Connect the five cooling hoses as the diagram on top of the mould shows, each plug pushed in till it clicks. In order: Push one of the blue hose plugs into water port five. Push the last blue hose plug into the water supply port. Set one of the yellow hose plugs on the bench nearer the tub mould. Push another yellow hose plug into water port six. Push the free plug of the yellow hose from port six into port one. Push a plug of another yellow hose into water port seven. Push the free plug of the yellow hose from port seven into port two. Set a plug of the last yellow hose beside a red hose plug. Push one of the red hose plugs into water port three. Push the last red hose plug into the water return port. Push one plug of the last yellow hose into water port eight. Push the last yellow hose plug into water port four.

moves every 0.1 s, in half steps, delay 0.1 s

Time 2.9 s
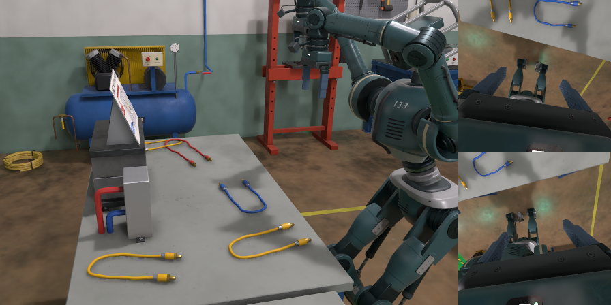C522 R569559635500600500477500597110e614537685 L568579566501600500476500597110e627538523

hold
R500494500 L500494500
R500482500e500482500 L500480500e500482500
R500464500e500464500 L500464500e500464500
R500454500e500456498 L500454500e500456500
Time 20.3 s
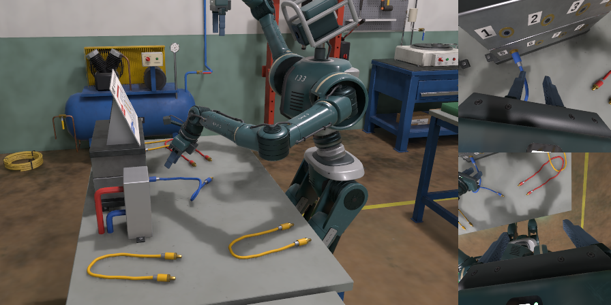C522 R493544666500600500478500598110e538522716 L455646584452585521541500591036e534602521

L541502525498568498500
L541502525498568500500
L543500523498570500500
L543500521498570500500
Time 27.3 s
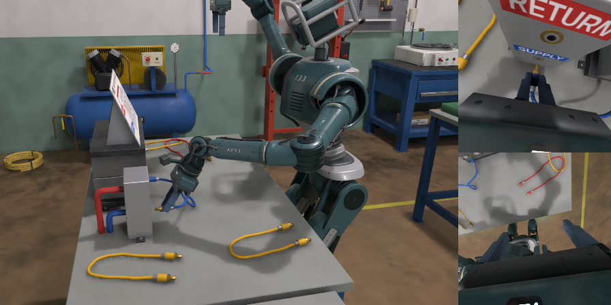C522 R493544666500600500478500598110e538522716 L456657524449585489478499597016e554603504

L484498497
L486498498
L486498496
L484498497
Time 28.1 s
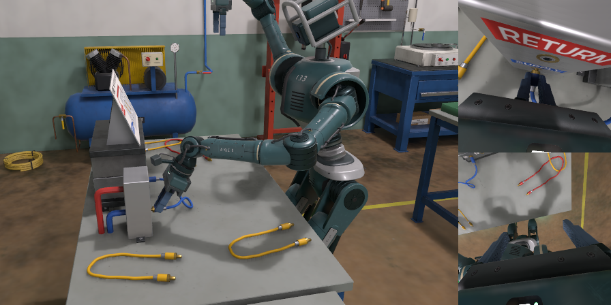C522 R494544666500600500478500598110e538522716 L451657523451586489478500597016e550603507

L471500493
L473500494
hold
L475500494
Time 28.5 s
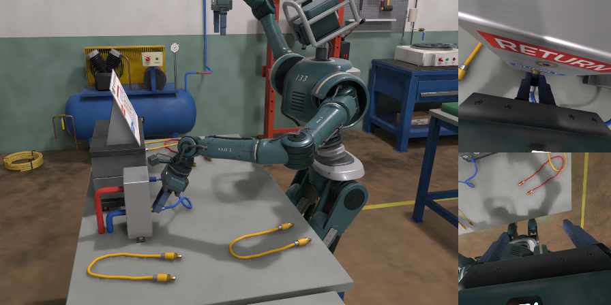C522 R494544666500600500478500598110e538522716 L450657523452587489478500598016e548603508

L485500495
L494500497
L502500500
L508500503
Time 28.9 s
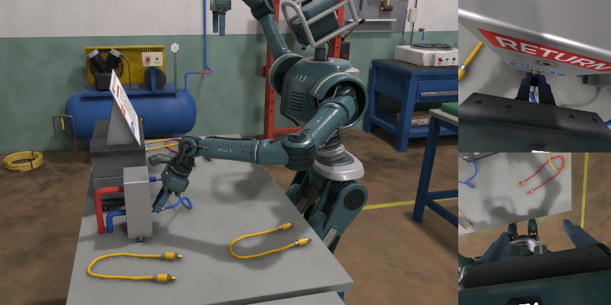C522 R493544666500600500478500598110e538522716 L450657523451586489478500597016e549603508

L508498503
L508498503
L508498503500500500500
hold
hold
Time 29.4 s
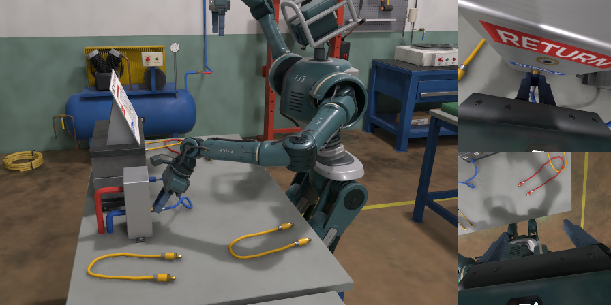C522 R493545666500600500478500598110e538522716 L450657523449585488477500597016e550604507

L500498500
L492498499500500498520
hold
L500500500
L508502501
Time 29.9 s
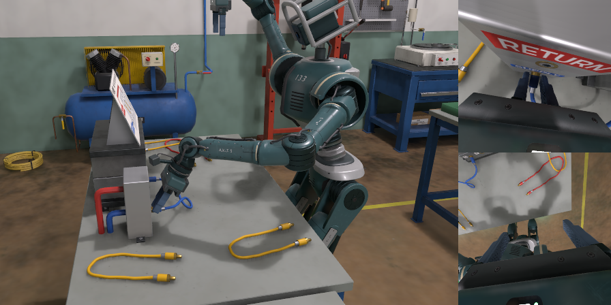C522 R493544666500600500478500598110e538522716 L450657522449585489477499597028e549603508

L510496502
L520482503e516486486
L531466497500502500500e528480478
L539462472500508500500e543478471
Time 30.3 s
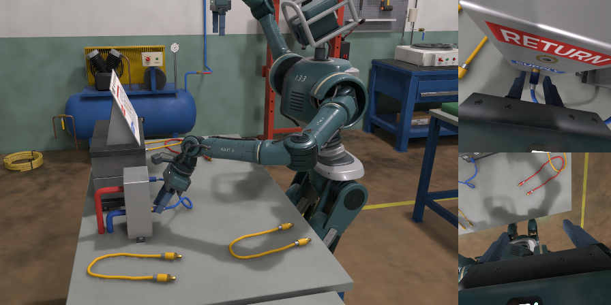C522 R493544666500600500478500598110e538522716 L452655523449585489477500597036e551602506

L542470442500512500500e556478466
L540488413500518498500
L537504397500522498500
L534510388500524500500
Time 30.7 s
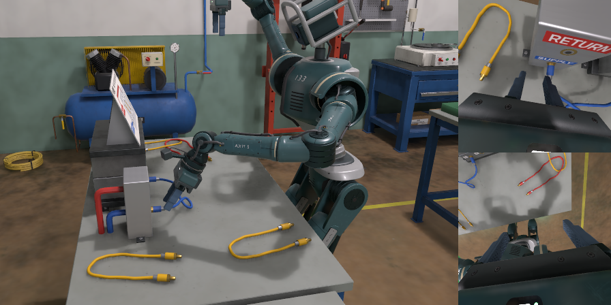C522 R493545666500600500478500598110e538522716 L461649512449586493486500599036e562598499

L534510390500524500500
L530516404498520498500
L523524423498516500500
L514534454500510500500
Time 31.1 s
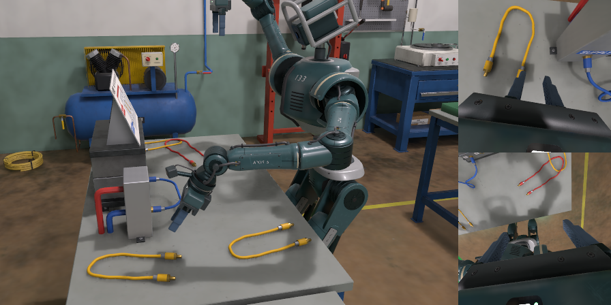C522 R493544666500600500478500598110e538522716 L468652488449586502502499600036e570598497

L508536477
L503522494498502500500
L500508498
hold
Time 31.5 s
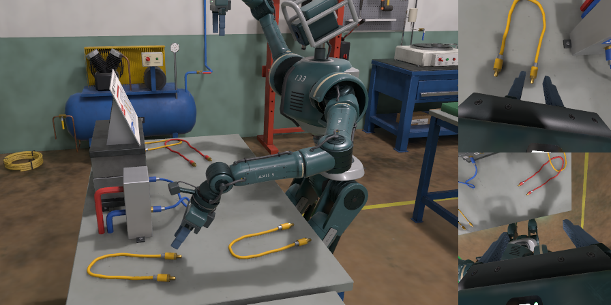C522 R493544666500600500478500598110e538522716 L470658482449586504507499600036e571600497

hold
L491514503
L483530503500498498500
L479542503
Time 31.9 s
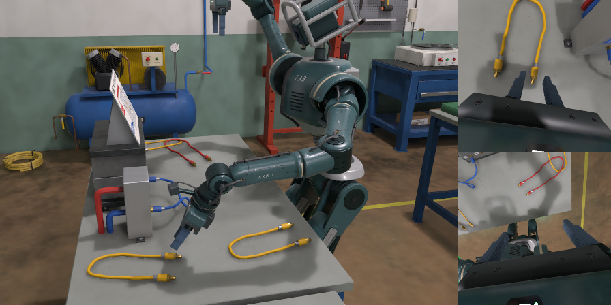C522 R493544666500600500478500598110e538522716 L470659482449586504508500600036e570601497

L483544503
L491536503
L496524499e491504505
L498512498
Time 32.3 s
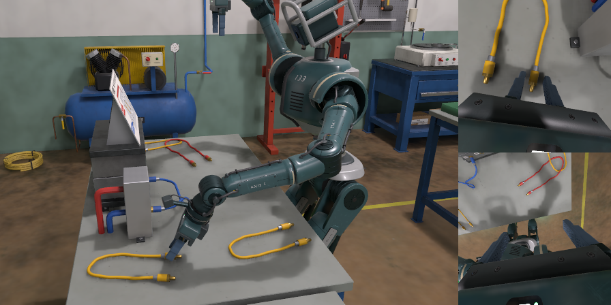C522 R493544666500600500478500598110e538522716 L466668482450587504507500600036e565605500

L500504500
hold
L500500500500500500472
L500500498
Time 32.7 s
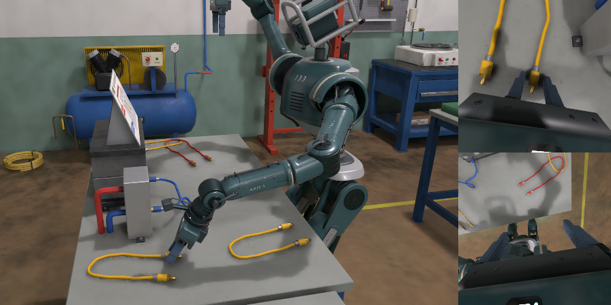C522 R493544666500600500478500598110e538522716 L466670483450586504507500600036e564605500

hold
hold
hold
hold
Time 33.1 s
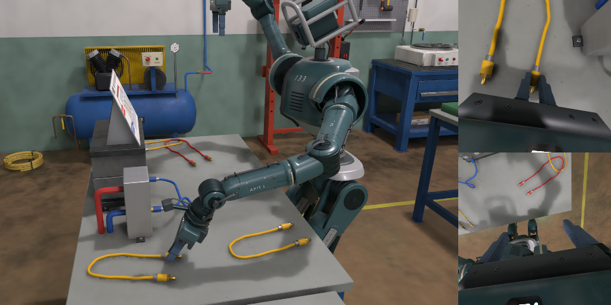C522 R493544666500600500478500598110e538522716 L466670482450586504507500600016e564605500

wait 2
L500478500
L501456504
L506436515500496500500
L511428530500492500500
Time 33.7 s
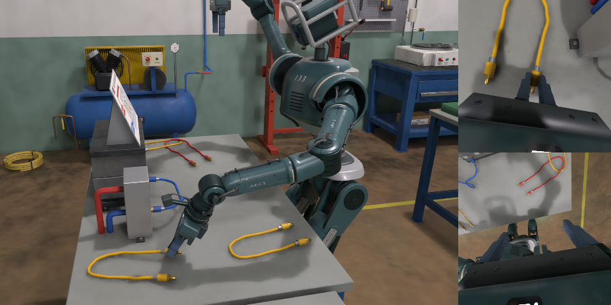C522 R493544666500600500478500598110e538522716 L466665483450586504507500600016e565603499

L521432556500486500500
L531442582500480500500
L537458599500476500500
L538470605502476498500
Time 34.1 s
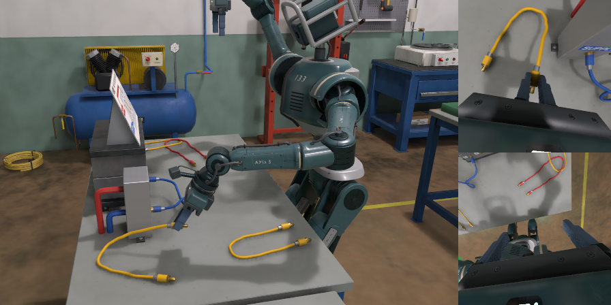C522 R493544666500600500478500598110e538522716 L471651494450586498496500600016e573597496

L539486610502476498500e507490497
L539496610502474500500
L539500610502472500500
L539500610502472500500
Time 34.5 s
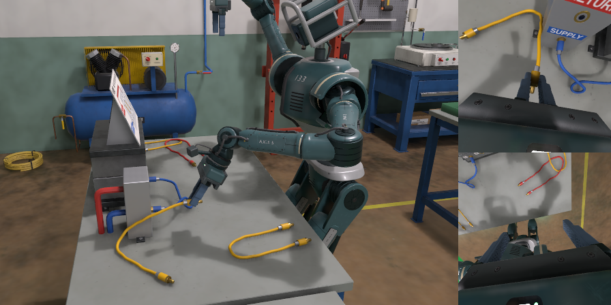C522 R493545666500600500478500598110e538522716 L479647517451586489478500597016e575595495

L539500612500474500500
L541502610500474498500
L541506610502474498500
L539510608502474500500e415526547
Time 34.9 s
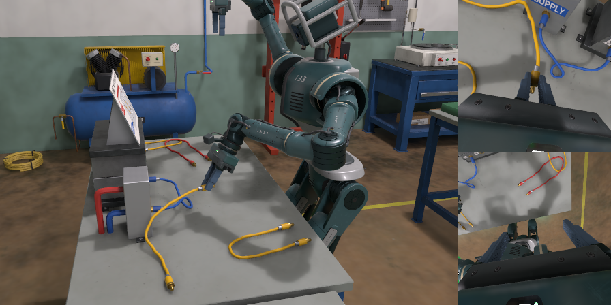C522 R493544666500600500478500598110e538522716 L488647541454586479458500591016e565599499

L539522608500474500500e412534557
L538534603500474500500e414542569
L536548593502476498500
L528558577502482500500e447544566
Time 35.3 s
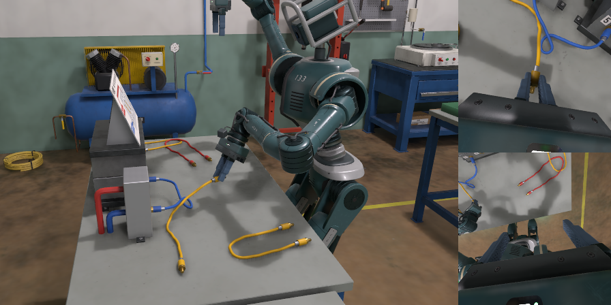C522 R493544666500600500478500598110e538522716 L496651565459586470442500581016e546607511

L518566550500488500500e466526545
L510566524e488520524
L503554509e503520509
L500538502502500500520e506514503
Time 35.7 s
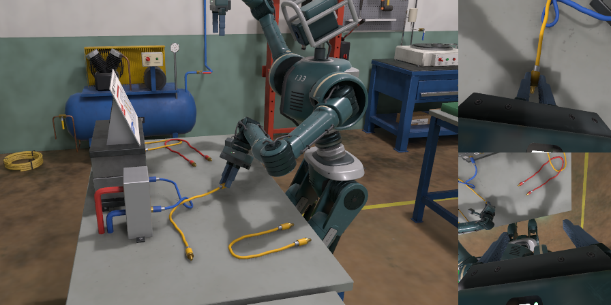C522 R493544666500600500478500598110e538522716 L501665576462586466434500575016e538614522

L500518500
hold
hold
hold
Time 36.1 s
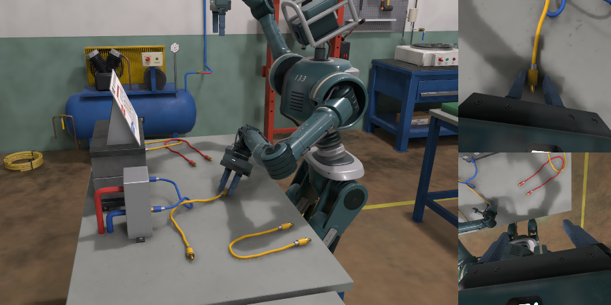C522 R493544666500600500478500598110e538522716 L501670577462586467434500575036e539616522

hold
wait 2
L507482505
L513462506500496500500
L509454483500488500500e495476491
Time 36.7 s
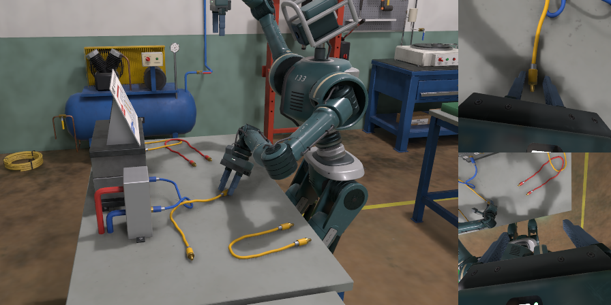C522 R493544666500600500478500598110e538522716 L502668577462586467434499575036e539616522

L498456451500478500500e502450472
L489466417500468500500e516432454
L486480396500462500500e535446447
L494488386500458500500e551470447
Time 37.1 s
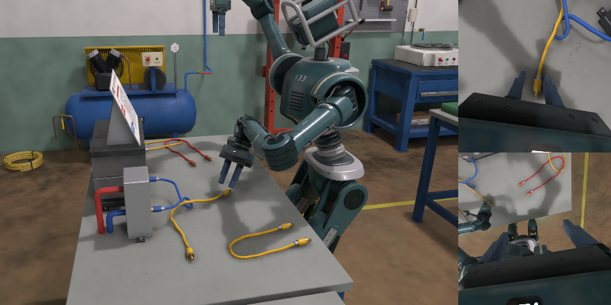C522 R493544666500600500478500598110e538522716 L501659567467586462423499564036e540606516

L509488384500456500500e561480447
L519490384500454500500e565480452
L525490382500454500500
L527488385500454500500
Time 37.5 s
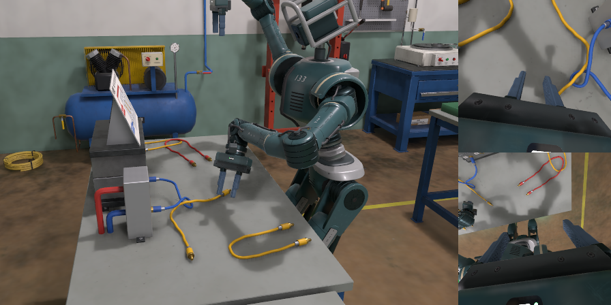C522 R493544666500600500478500598110e538522716 L503657542482586453406499535036e552601505

L522490386500454498500
L497490390500458500500
L470492396500462500500
L442492410498470500500
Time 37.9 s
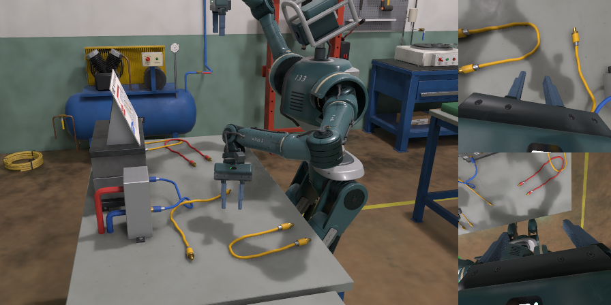C522 R493544666500600500478500598110e538522716 L506654517498587450400499502036e565598498

L421494422498478500500e452492519
L414494431500480500500
L415494436500482500500
L426502445500486502500
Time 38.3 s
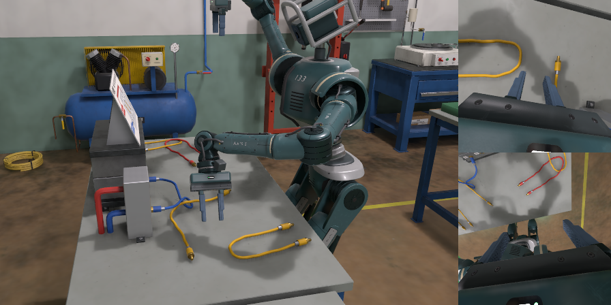C522 R493544666500600500478500598110e538522716 L491653499509586451402500482036e556596502

L440512456498490502500
L462524474498494502500
L479532491
L492522499
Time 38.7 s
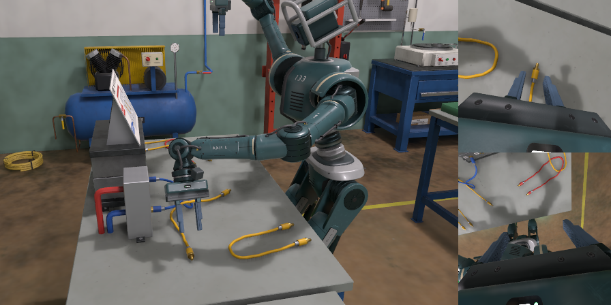C522 R493544666500600500478500598110e538522716 L479656489514586452404500472036e546598509

hold
L498500502500500500500
hold
hold
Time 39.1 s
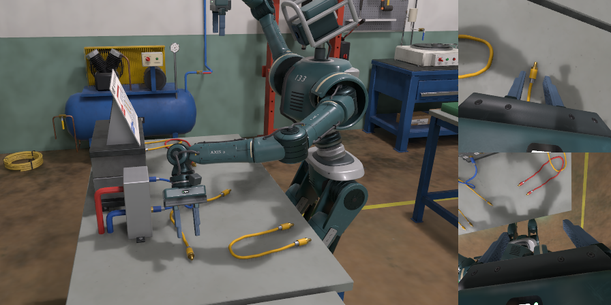C522 R493544666500600500478500598110e538522716 L478658489514586451404500472036e544599510

L501514492498502500500
L505530485
L505540485498502500500
L502542488498502500500
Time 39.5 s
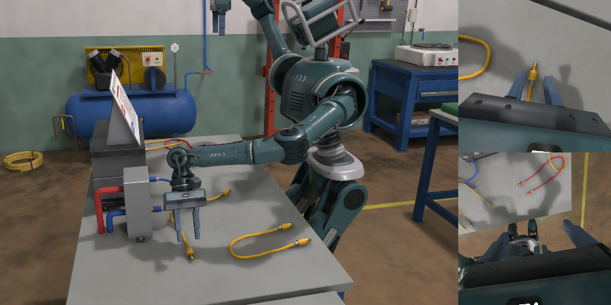C522 R493544666500600500478500598110e538522716 L478662487513586451404500473036e545601510

L501536492
L501526496
L500512500
hold
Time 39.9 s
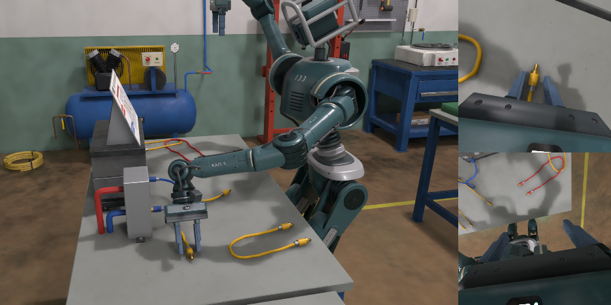C522 R493544666500600500478500598110e538522716 L479669485513585450403500474036e544604511

hold
L500500498500500500472
hold
L500500500
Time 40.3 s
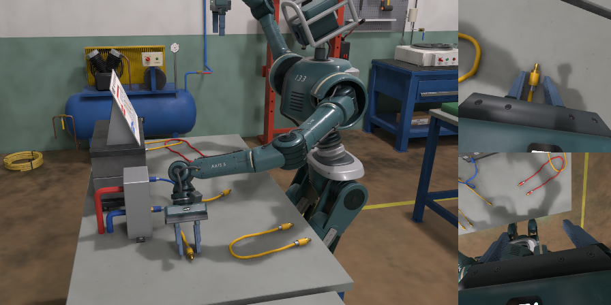C522 R493544666500600500478500598110e538522716 L479670485513585450403500474033e544604511

hold
hold
hold
hold
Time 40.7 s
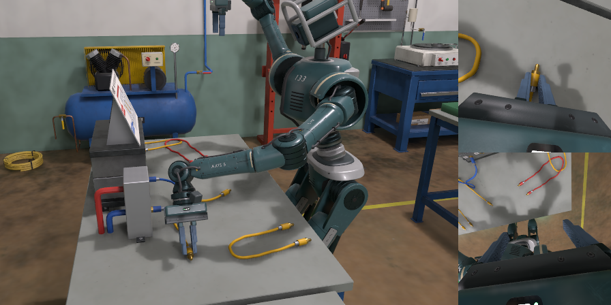C522 R493544666500600500478500598110e538522716 L479670485513585450403500474016e544604511

hold
L502480500e505484493
L508460503500502500500e513474484
L528450515500510500500
L552456529500518500500
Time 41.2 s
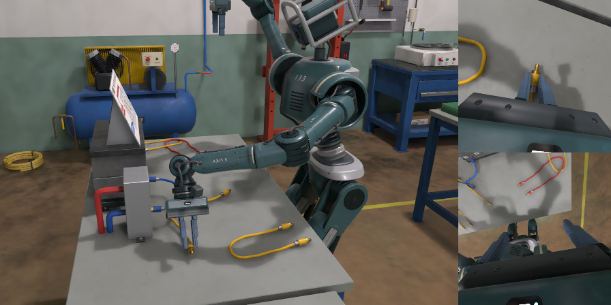C522 R493544666500600500478500598110e538522716 L480664486512586450403499476016e546601510

L575464538498526500500
L590474547500530498500
L595480552500534498500
L594480560500536500500
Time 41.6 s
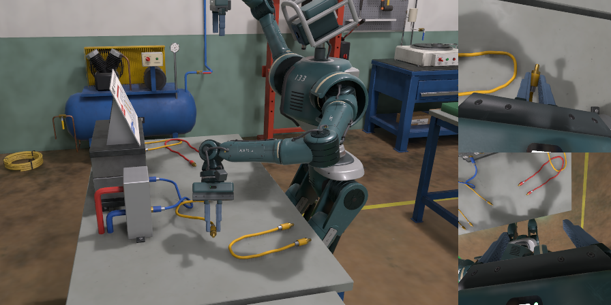C522 R493544666500600500478500598110e538522716 L497657495502585448400499496016e563598499

L581478576500538500500e570480479
L563476589500540498500e542482489
L544478602500542498500
L533478611500544498500
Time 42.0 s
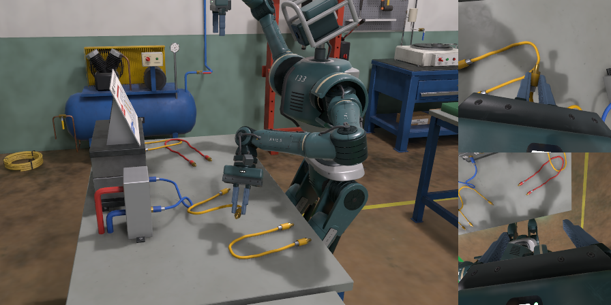C522 R493544666500600500478500598110e538522716 L512652512486585450403499525016e578594494

L522478615500544498500
L512480615500542500500
L487486615500540500500e417512527
L465490614500538500500e396510540
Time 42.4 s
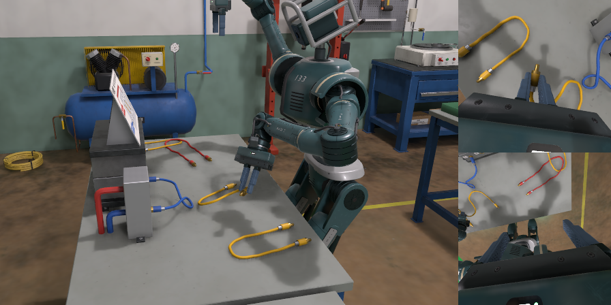C522 R493544666500600500478500598110e538522716 L516647537471585456416499554016e572595496

L452494610500534498500e393512550
L444496606500534500500e399514559
L437498603500532500500e407508562
L428500596500532500500e419502564
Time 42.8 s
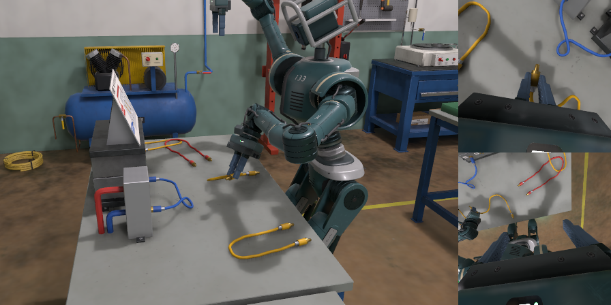C522 R493545666500600500478500598110e538522716 L505646561461585465433500574016e550598506

L414502579502530500500e438498555
L402504565502526500500
L395502558502526500500
L394500556502526500500
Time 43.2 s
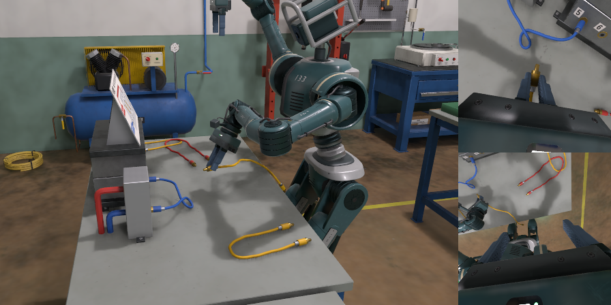C522 R493544666500600501478500598110e538522716 L486647577456586474450500586016e535598519

L392500555502526500500
L392504554500524500500e463494555
L399518551500524502500e466500557
L406532546502522502500e473508554
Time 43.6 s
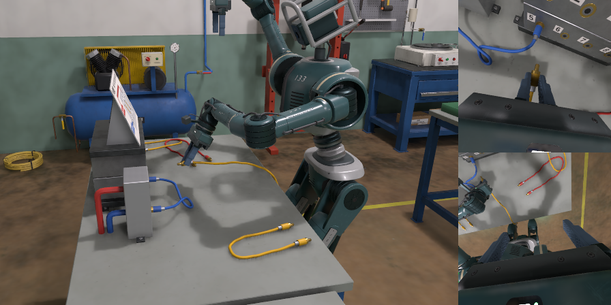C522 R493544666500600500478500598110e538522716 L463648590452586483467500594016e526597531

L416538529502516500500
L429536513500510500500
L445528499
L461520494
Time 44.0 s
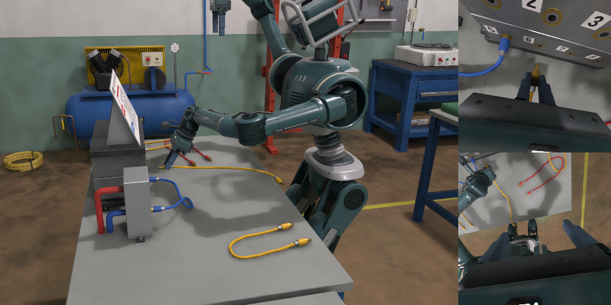C522 R493544666500600500478500598110e538522716 L446656596451586488477500597016e520600543

L477510492
hold
hold
hold
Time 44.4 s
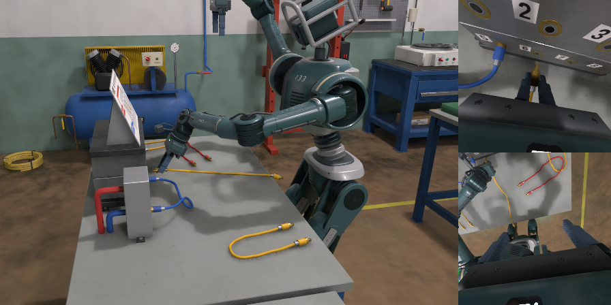C522 R493544666500600500478500598110e538522716 L442657595450586488477500597016e519601546

hold
L489500492500502502500
L478500486499502504500
L478500488
L483498495
